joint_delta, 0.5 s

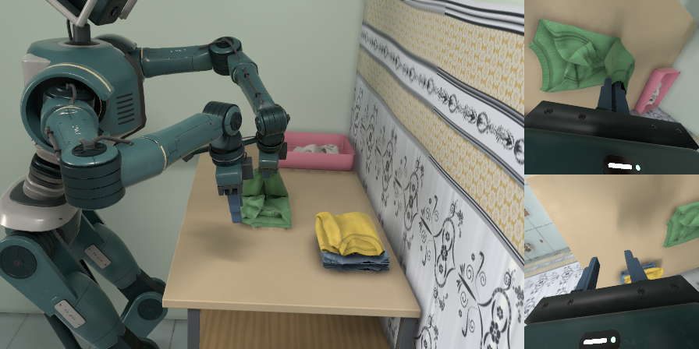R joints 82 73 -78 128 -92 81 -121, 385 -250 154, 19 17 -97, 4 98 18, 46. L joints 101 -1 -114 76 95 -102 70, 469 61 119, 3 57 -82, 4 82 57, 4. Torso joints 344. Base. Camera 343 -1298 646, 8 93 -37, 100 -6 6

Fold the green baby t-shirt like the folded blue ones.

R499500500500500499500500 L447400466390477472490497 B500500500
